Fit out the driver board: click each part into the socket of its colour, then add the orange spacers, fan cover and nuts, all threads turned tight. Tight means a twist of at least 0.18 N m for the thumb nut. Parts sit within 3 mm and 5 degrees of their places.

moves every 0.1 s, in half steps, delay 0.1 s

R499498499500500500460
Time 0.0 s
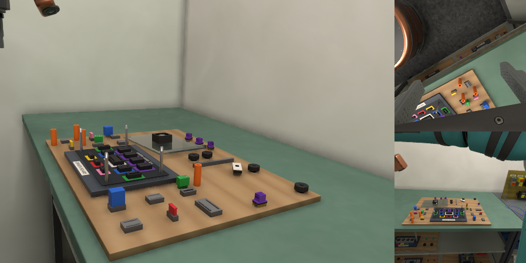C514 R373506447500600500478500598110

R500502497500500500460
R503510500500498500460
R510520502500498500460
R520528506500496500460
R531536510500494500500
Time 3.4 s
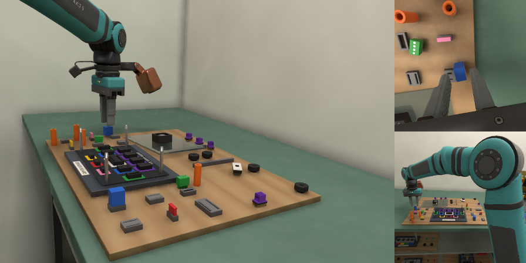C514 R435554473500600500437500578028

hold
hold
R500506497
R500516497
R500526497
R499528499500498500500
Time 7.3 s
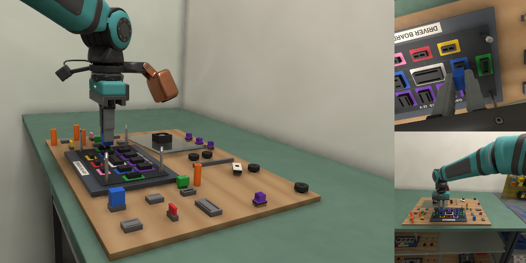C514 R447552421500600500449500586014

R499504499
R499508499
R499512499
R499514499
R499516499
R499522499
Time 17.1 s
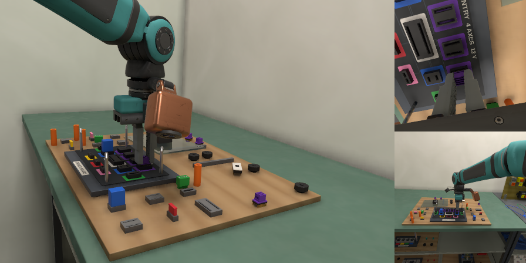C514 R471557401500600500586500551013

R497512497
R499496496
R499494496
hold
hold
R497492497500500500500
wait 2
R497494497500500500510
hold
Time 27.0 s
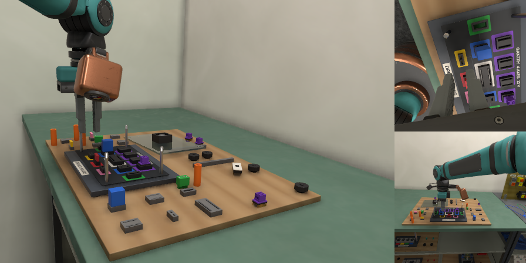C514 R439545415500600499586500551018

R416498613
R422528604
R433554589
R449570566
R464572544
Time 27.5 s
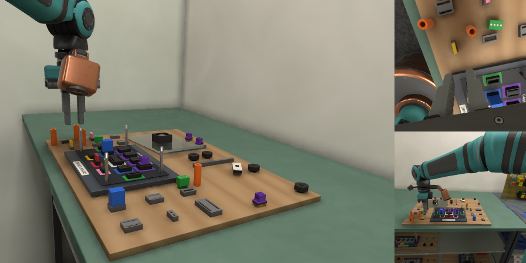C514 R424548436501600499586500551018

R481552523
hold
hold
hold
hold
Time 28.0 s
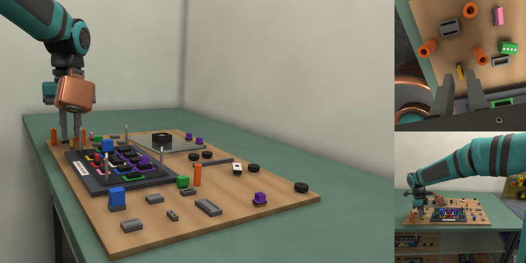C514 R420557440500600500586500551018

R499506499
R499512499
R497518497
R497518497
R497514497
R499510499
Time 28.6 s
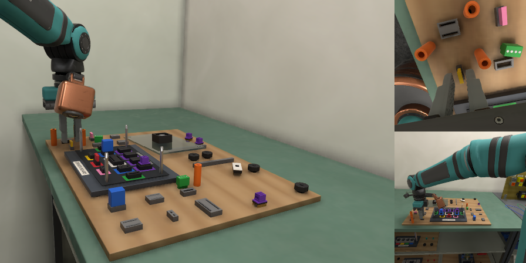C514 R420560440500600500586500551018

hold
hold
hold
R499496499501502499482
hold
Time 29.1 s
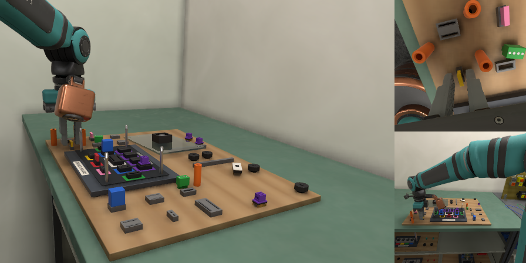C514 R420561440500600500586500551018

hold
hold
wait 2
R499482499
R500466497
R503446492
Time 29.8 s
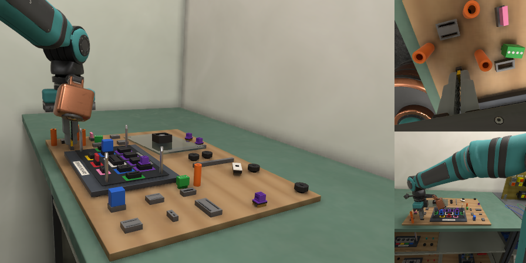C514 R420560440501600500586500550004

R509434483
R518428470
R530426456
R544432438
R557442423
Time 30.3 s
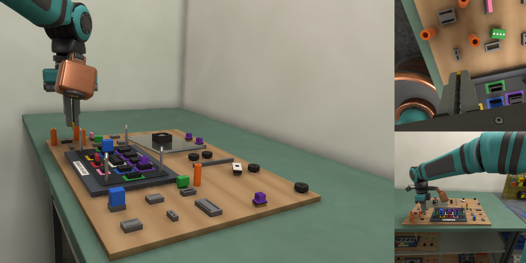C514 R424547436500600500586499550004

R564462414
R565482411500500500500
R559512419
R548540431
R536562451
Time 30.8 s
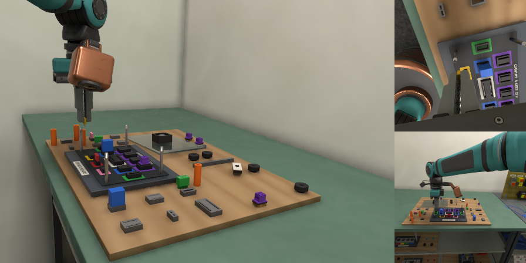C514 R436543420500600501586500551004

R523572466
R512554481
R505530490
hold
hold
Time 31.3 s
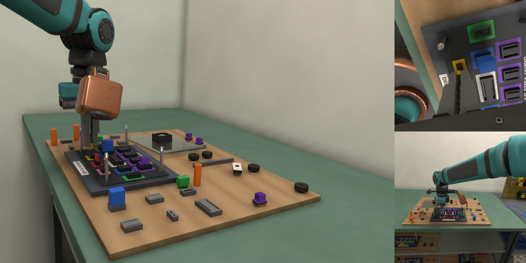C514 R440554414500600500586500551004

hold
R499502499
R499506499500498500500
R499510499
R499512499
R499516499
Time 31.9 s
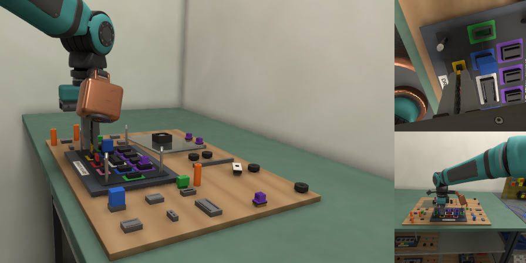C514 R440555414500600500586500551004

R499520499
R499526499
R499532499
R499534499
R499532499
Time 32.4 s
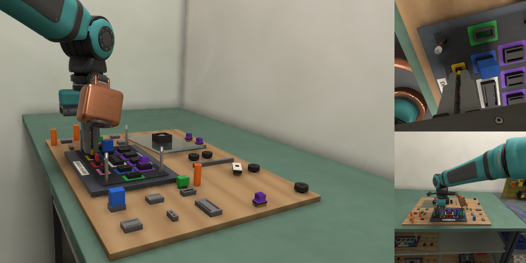C514 R440557414500600500586499551004

hold
hold
hold
R497514497
R497498497
R497494497
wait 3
R497494497500500500510
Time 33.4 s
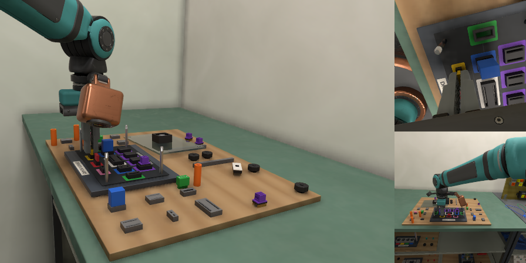C514 R440557414500600500586500551004

hold
R499482499
R499468501
R497450508
R492442521500500500504
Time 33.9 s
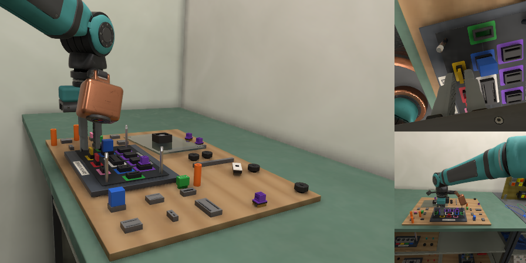C514 R440554415500600500586500551014

R485440543
R477446570
R470462598
R462480619
R459502630
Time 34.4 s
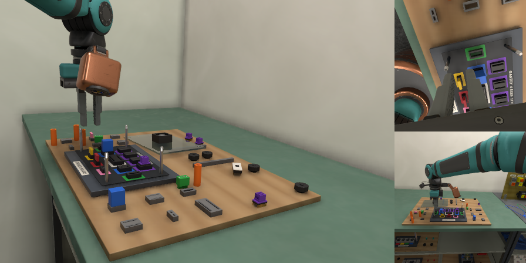C514 R437544427500600500586500551018

R457516637
R458530634
R461538626
R466544605
R474544581
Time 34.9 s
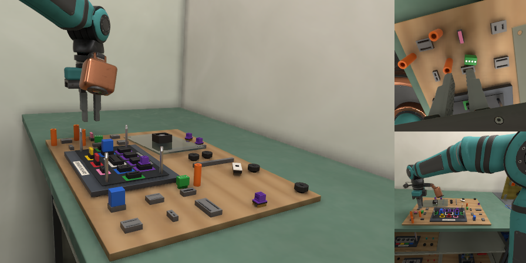C514 R429549453500600499586500551018

R484540550
R492532527
R495520510
hold
hold
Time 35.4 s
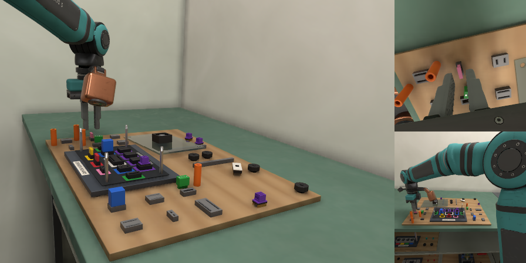C514 R426556462500600500586500551018

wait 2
R499504499
R499512499
R499518499
R499520499
R497516497
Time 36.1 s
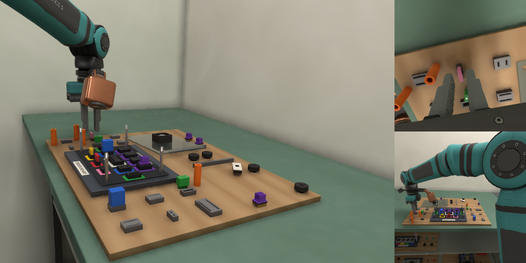C514 R426558462500600500586500551018

R497510497
hold
hold
R499498499500500500482
hold
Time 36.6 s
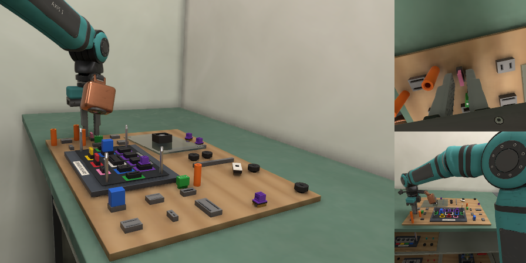C514 R426561462500600500586500551018

hold
hold
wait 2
R499486499
R500472497
R502456490
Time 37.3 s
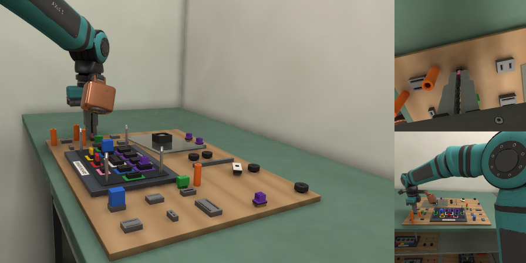C514 R426560462500600500586500551004

R506446480
R513442461
R519440441
R529442416
R537446395
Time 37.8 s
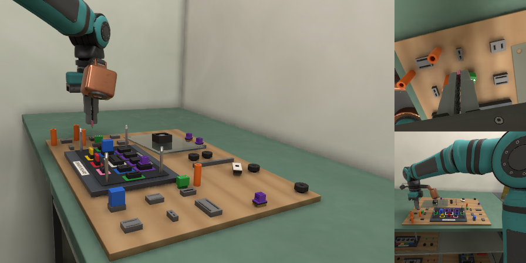C514 R428550456500600500586500551004

R543452379
R548460366
R551470363
R551482361
R550494362
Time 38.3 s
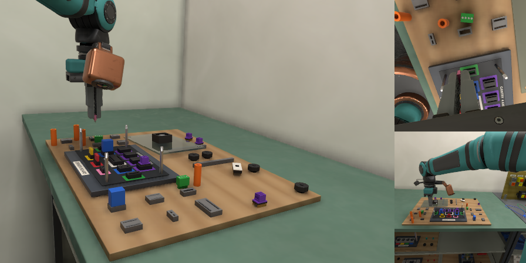C514 R437542432500600501586500551004

R550506362
R548518366
R546528373
R540538390
R532542408
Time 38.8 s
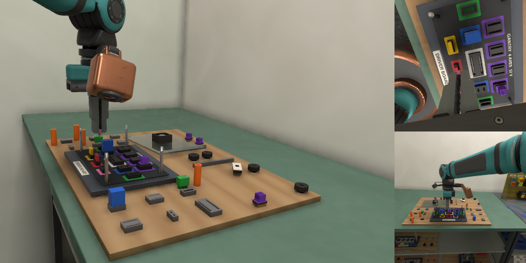C514 R447545406500600501586500551004

R524546434
R516544455
R507532475
hold
R500504494
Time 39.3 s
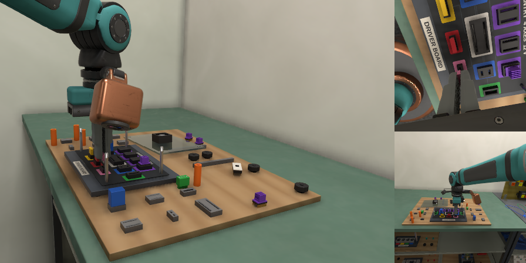C514 R452554395500600500586500551004

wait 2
R499498499
hold
R499502499
R500506500
R500510500
R500512500
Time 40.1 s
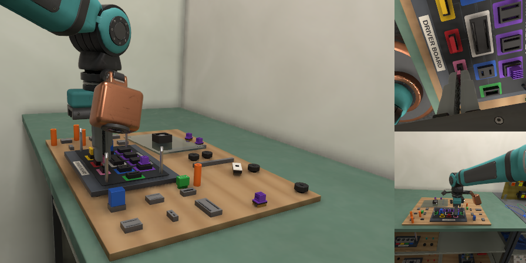C514 R452555394500600500586500551004

R499516499
R499520499
R499526499
R499532499
R499534499
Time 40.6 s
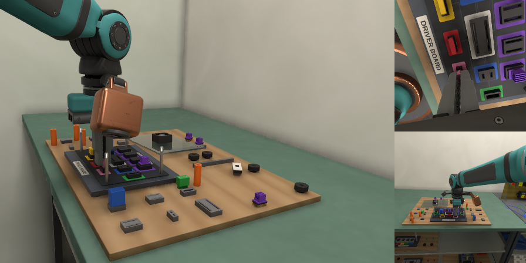C514 R452556395500600500586500551004

R499532499
R499534499
hold
hold
R499514499
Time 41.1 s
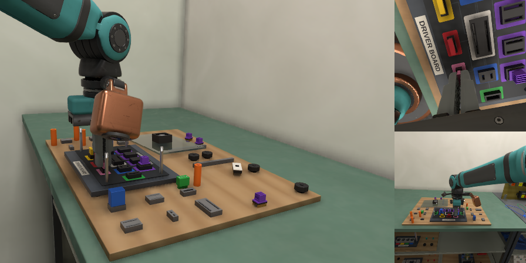C514 R452557395500600500586499551004

R499498499
R499494499
hold
hold
hold
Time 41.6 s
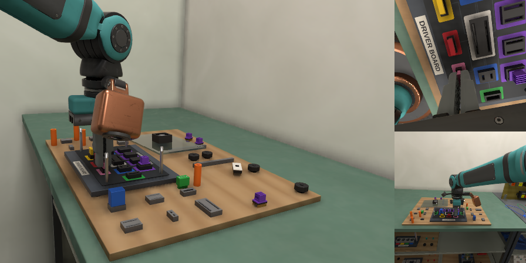C514 R452557395500600500586500551004

R499496499500502500510
R499494499
R499484499
R500474497
R506462500501496499500
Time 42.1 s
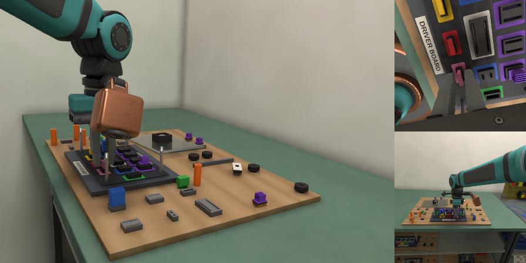C514 R452556395500600500586501550014

R515456502501490499540
R532456506500482500540
R551460511500474500522
R574462519500464500500
R595466524500458500500
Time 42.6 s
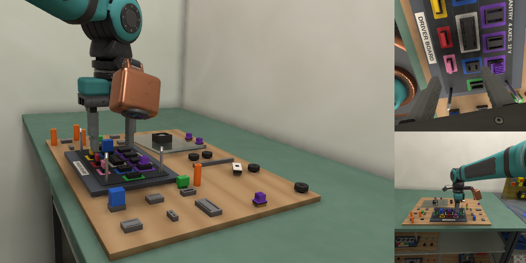C514 R457548396500600500581500559058

R616472529500452500500
R629478531500450500500
R637488534501448499500
R640496534501448499500
R640512534501448499500
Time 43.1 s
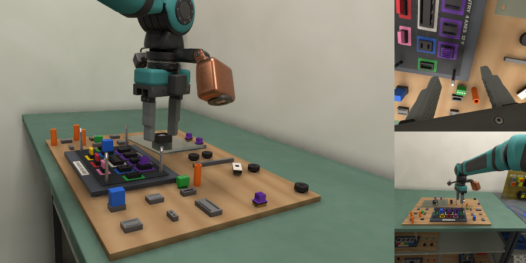C514 R481544402499600500557501582058

R640524534500448497500
R633536532500450497500
R622544529500450497500
R602548526501456499500
R583548519501462499500
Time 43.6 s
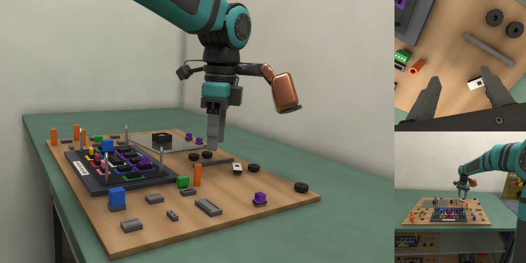C514 R508550409499600500524501597058

R559544514501472499500
R538536509501480499500
R520524504
hold
hold
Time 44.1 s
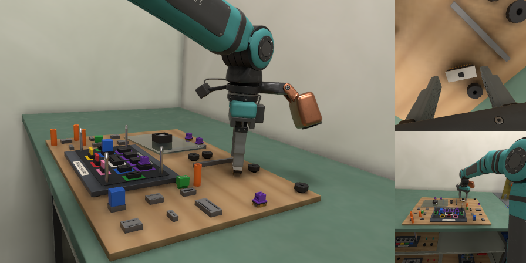C514 R519558412499600500507500600058

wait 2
R499504499
R499510499
R499514499
R499516499
R499512499
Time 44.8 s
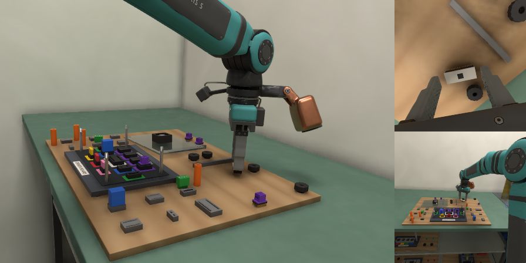C514 R519560412500600500507500600058

R499508499
hold
hold
R499498499500500500475
hold
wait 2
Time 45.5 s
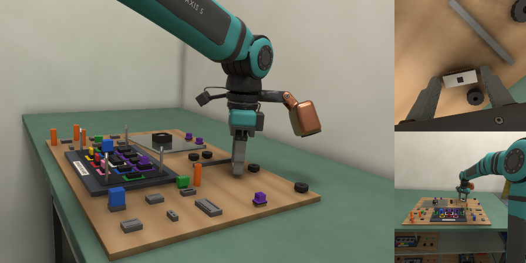C514 R519562412499600500507500600058

hold
hold
hold
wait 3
R500488497
R497480497
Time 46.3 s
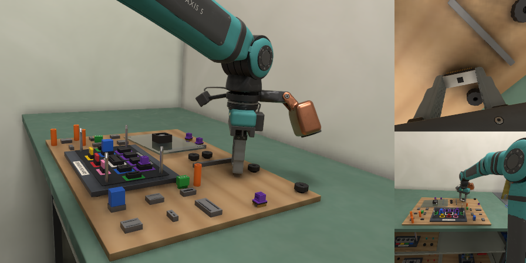C514 R519562412499600500507500600044

R489470497501498499500
R473464497501494499500
R448460496500488500500
R420460495500482500500
R388462494500474500500
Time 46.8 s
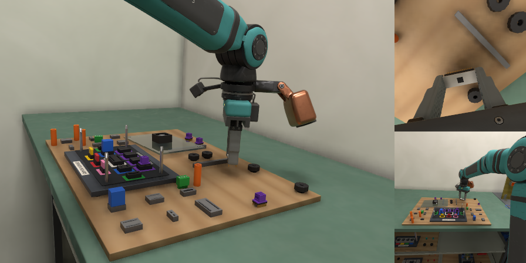C514 R514556412500600500503500600044

R366466493500466500500
R353468491500460500500
R349472492500454500500
R348476491500452500500
R348482491501452501500
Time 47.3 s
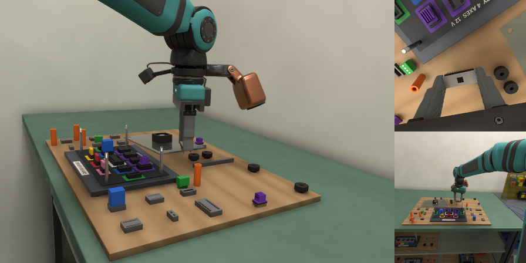C514 R488550411501600500478500598044

R350490491500458503500
R359498491500464503500
R380510494499472501500
R405520495500478500500
R439526496501486501500
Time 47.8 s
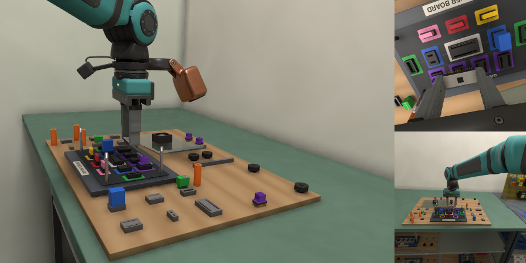C514 R460550410501600500453501588044

R465526497
R485518498
hold
hold
hold
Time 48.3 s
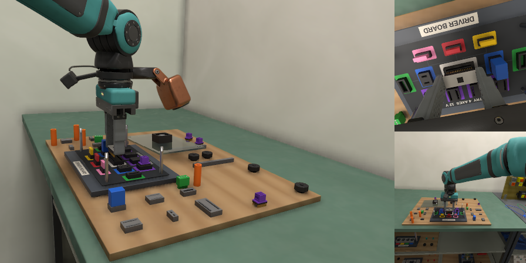C514 R454554409500600500449500586044

hold
R500502497
R500508497
R500512497
R500514497
R499516499
R500522497
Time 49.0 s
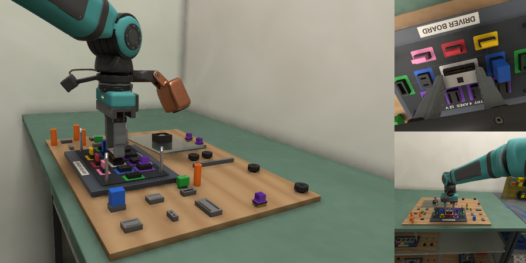C514 R454556409500600500449500586044

R499528499
R499534499
R499536499
R499538499
R500534497
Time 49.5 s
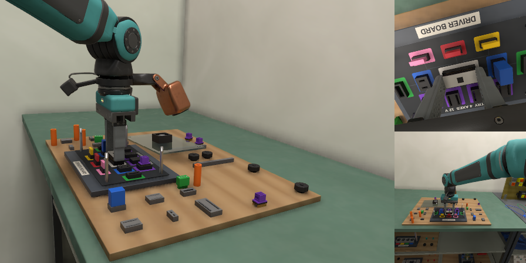C514 R454558409500600501449499586044

hold
hold
R499514499
R499498499
R499494499
hold
hold
R500494497499500499500
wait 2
R500494497499500499511
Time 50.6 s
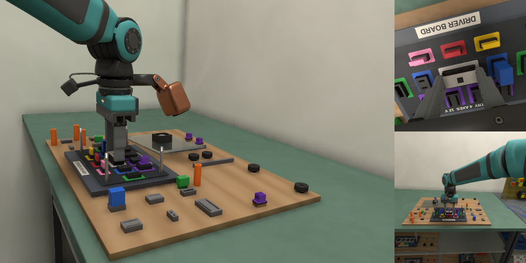C514 R454558409499600500449499586044

hold
R499486499
R499476496
R505462493
R518454487500500500469
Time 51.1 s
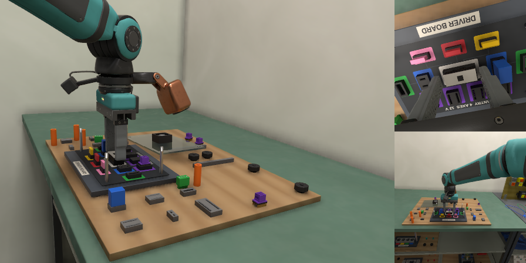C514 R454556409500600500449500586055

R538450476
R560450464
R583452448
R603454438500502500500
R615464430
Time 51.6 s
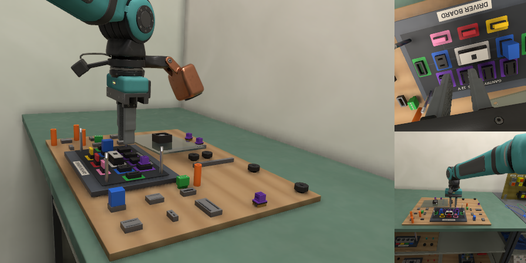C514 R462547405500600500449500586024

R616474428
R606492435
R590510444
R567534458
R547556471500502497500
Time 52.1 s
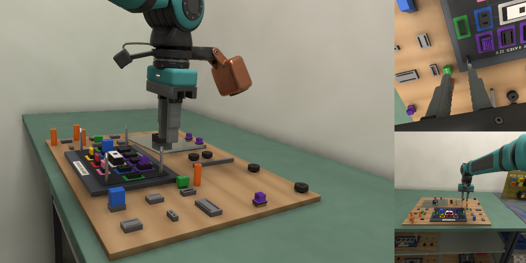C514 R484543392499600500450499587024

R525568483
R510570491
R502550496
hold
hold
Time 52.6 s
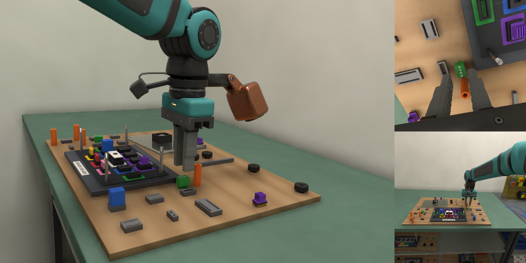C514 R490555388500600500451500587024

hold
hold
R499506499
R497514500
R497522500
R497522500
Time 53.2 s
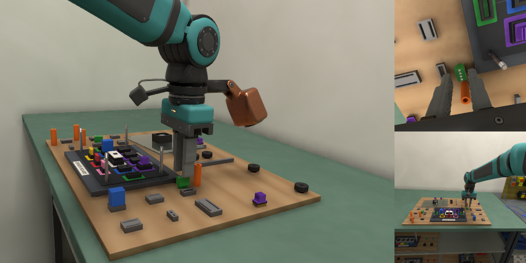C514 R490557388500600500451500587024

R499518499
R499510499
hold
hold
R499498499500500500477
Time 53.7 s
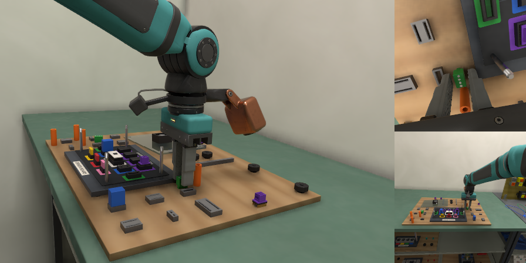C514 R490561388500600500451500587024

hold
hold
hold
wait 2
R499474496
R497450497
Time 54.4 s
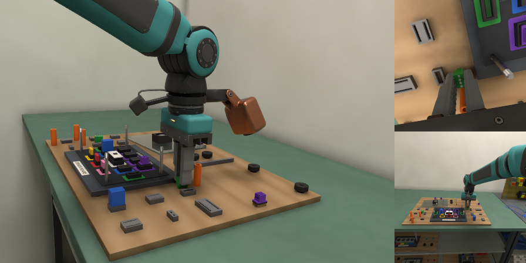C514 R490561388500600500451500587013

R492422497
R483408499
R465408500500498500500
R446416501
R425440501
